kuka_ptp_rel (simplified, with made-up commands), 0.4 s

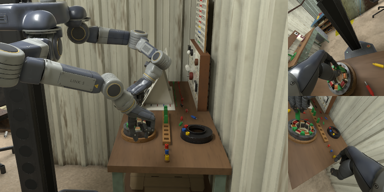R joints 84 90 -112 112 88 -33 -10, 416 -277 119, 0 0 -100, 82 58 0, 13, tips 15 27 124, 15 67 126, 6 43 74, -10 40 66, -21 39 60. L joints 16 79 -97 76 119 -85 -101, 370 5 114, -1 -2 -100, 92 38 -2, 1, tips 16 -36 124, 16 -59 125, 7 -45 66, -10 -42 59, -22 -40 54. Torso joints 560. Base. Camera 489 -1177 583, -6 94 -33, 100 6 -1

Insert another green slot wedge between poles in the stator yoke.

R: GRIP(12.6)
L: PTP_REL {A1 -0.62, A2 -1.28, A3 -0.20, A4 -1.54, A5 -0.36, A6 0.01, A7 -1.23}
L: GRIP(0.0)
